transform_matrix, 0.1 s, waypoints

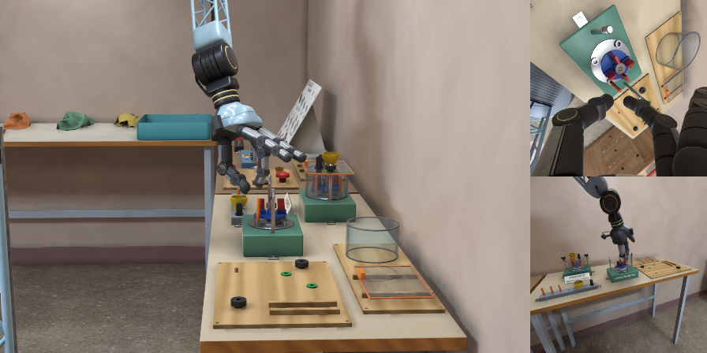R 482 -105 147, 18 -40 -90, 59 -69 42, 15, tips 0 -21 176, 30 122 159, 0 18 178, -30 124 157. Camera 5 -1648 484, 31 93 -20, 95 -31 0
matrix: 0.788 0.589 0.181 0.482 0.606 -0.688 -0.400 -0.105 -0.111 0.425 -0.899 0.147; gripper: 0.015; thumb: 0.000 -0.021 0.176; index: 0.030 0.122 0.159; middle: 0.000 0.018 0.178; ring: -0.030 0.124 0.157

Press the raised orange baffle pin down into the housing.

matrix: 0.787 0.589 0.182 0.482 0.607 -0.688 -0.399 -0.105 -0.110 0.424 -0.899 0.141; gripper: 0.016; index: 0.030 0.126 0.156; middle: 0.000 0.018 0.177; ring: -0.030 0.125 0.157
